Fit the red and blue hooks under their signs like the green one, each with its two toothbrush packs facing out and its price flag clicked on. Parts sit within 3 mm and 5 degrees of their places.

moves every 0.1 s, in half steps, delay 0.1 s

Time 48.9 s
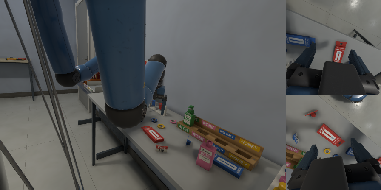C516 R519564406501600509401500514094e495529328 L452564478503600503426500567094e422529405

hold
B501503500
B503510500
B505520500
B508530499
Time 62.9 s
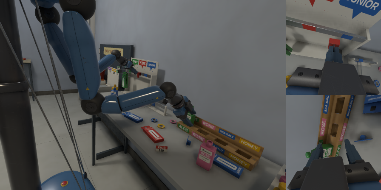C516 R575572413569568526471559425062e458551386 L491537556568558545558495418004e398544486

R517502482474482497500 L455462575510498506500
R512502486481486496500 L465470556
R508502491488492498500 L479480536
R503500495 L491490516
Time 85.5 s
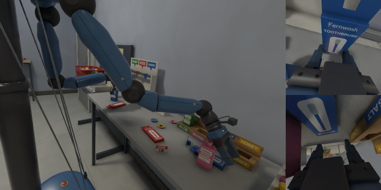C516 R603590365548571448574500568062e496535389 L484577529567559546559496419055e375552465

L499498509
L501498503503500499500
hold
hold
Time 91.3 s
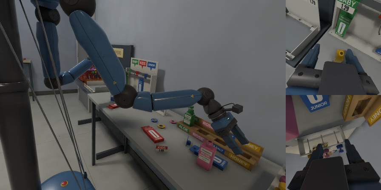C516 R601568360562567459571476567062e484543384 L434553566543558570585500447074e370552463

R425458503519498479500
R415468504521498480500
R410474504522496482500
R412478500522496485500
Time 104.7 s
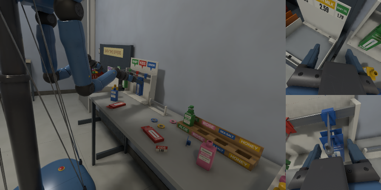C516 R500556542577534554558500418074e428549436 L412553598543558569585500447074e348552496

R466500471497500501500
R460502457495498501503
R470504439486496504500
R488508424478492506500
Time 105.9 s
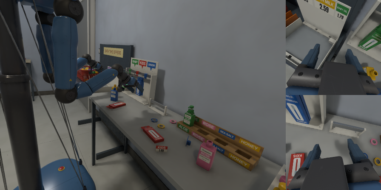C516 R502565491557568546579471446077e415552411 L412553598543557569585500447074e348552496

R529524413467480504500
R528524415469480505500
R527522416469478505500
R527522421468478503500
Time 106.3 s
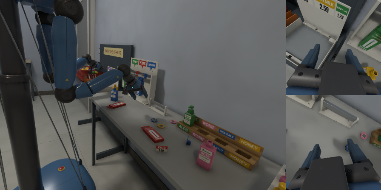C516 R508570472547580537588464467077e416552414 L412553598543558569585500447074e348552496

R526524423470478504500
R523524423469480505500
R523522428468480507500
R523524432468478507500
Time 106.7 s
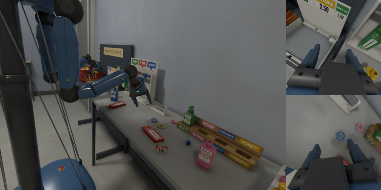C516 R513575455538589525593463491077e421552416 L412553598543557569585500447074e348552496

R522522434468478507500
R520522438468480507500
R518522441468480507500
R516522444470480508500
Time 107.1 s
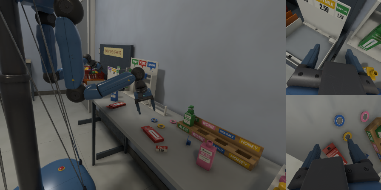C516 R518580441530595508594469515077e427552418 L412553598543558569585500447074e348552496

R514522448470482508500
R513520450469482510500
R511520453469482510500
R510520458469482510500
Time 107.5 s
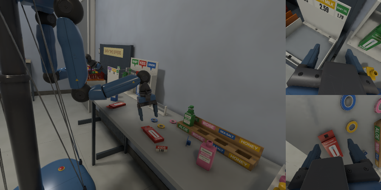C516 R521585429523597490592482535077e433551419 L412553598543558569585500447074e348552496

R507520463469484510500
R506518469472486512500
R503512479479490509500
R501508487486494504500
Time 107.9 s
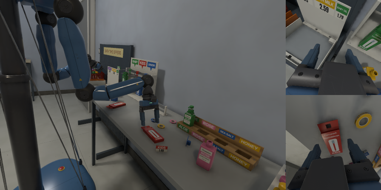C516 R522589422517595472589498546077e436550420 L412553598543558569585500447074e348552496

R501502494495496501500
hold
R500500500500500500500
hold
hold
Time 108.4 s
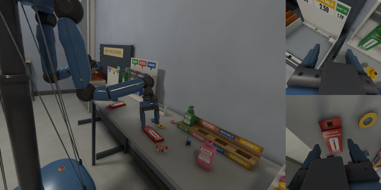C516 R522590422517594470588500548077e437550420 L412553598543557569585500447074e348552496

R500506500
R500512500
R501522498
R504530498500502500500
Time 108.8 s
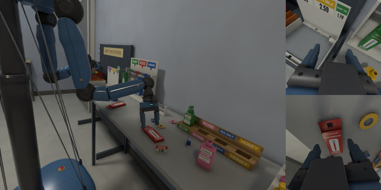C516 R522592422517594470588500548077e436550420 L412553598543558569585500447074e348552496

R503532495
R503528495
R502520497
R501510498
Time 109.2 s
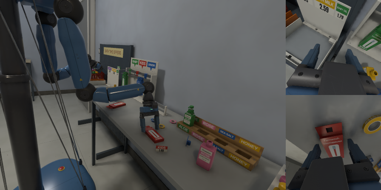C516 R523599421516594470588500547077e436551420 L412553598543558569585500447074e348552496

hold
hold
R500500500500500500475
hold
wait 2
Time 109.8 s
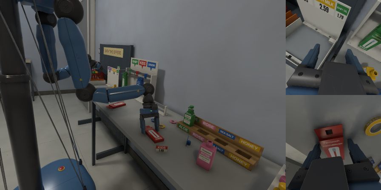C516 R523600421516594470588500547077e436550420 L412553598543558569585500447074e348552496

hold
hold
hold
hold
R498490499500500500497
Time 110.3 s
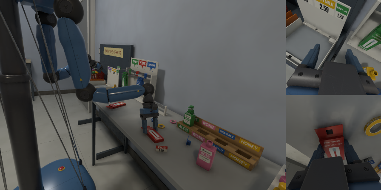C516 R523600421516594470588500547055e436550420 L412553598543558569585500447074e348552496

R496480502501500498500
R492468514506502497500
R484462528514506496500
R478464543520512493500
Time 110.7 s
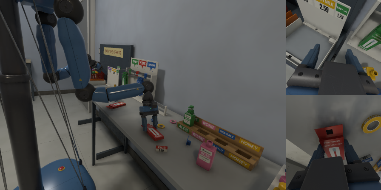C516 R522594423517595473589497546055e435551420 L412553598543558569585500447074e348552496

R472468558527516490500
R468470564529516489500
R467472566529516489500
R466474568529518489500
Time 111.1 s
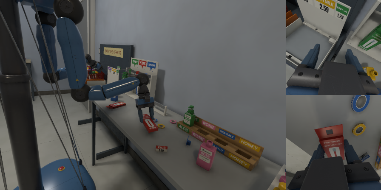C516 R516587436523597490593482533055e428552419 L412553598543558569585500447074e348552496

R464474571530518492500
R464476574530518492500
R464476574530520492500
R463476576529520494500
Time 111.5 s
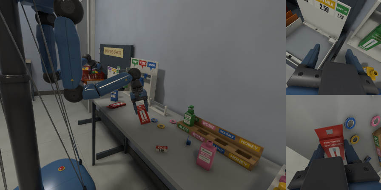C516 R508582452530595508594469514055e420552416 L412553598543557569585500447074e348552496

R464478579529520494500
R463480580529520494500
R463480580529520494500
R462480582529520494500
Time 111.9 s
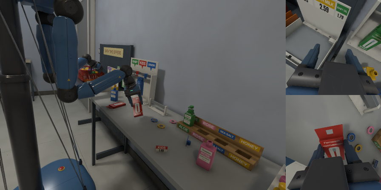C516 R500577469537590523593464492055e416552413 L412553598543558569585500447074e348552496

R463480585529520494500
R462480587529520494500
R462482587530520496500
R461484588530520496500
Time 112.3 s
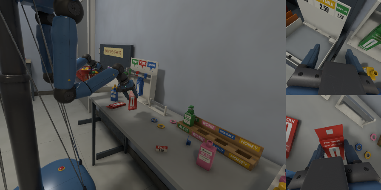C516 R491572488546581535588464469055e416551410 L412553598543557569585500447074e348552496

R463484589529520494500
R462484591529520494500
R462484594530520496500
R462484594530520496500
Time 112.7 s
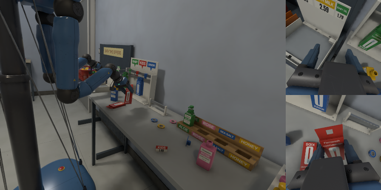C516 R482569508556570544580469448055e420552414 L412553598543557569585500447074e348552496

R462484594531520495500
R464484595531518495500
R464484595531516495500
R466484596531516495500
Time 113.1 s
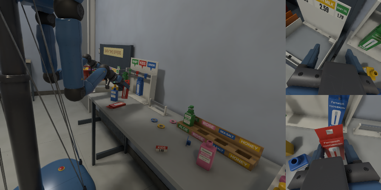C516 R475565530565557550570480431055e423551426 L412553598543558569585500447074e348552496

R468484597532516493500
R471482592532514493500
R476482583529510494500
R484486560522506494500
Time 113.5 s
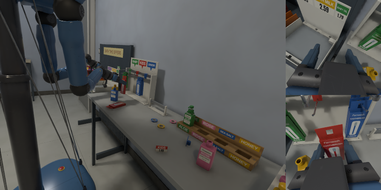C516 R468562551574541553560494420055e422548442 L412553598543558569585500447074e348552496

R493490537514504496500
R497494517
R499498502503500499500
hold
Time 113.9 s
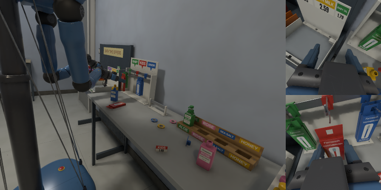C516 R466560558577534554558500419055e421547446 L412553598543558569585500447074e348552496

hold
R500500500
hold
R505500503
R510498506
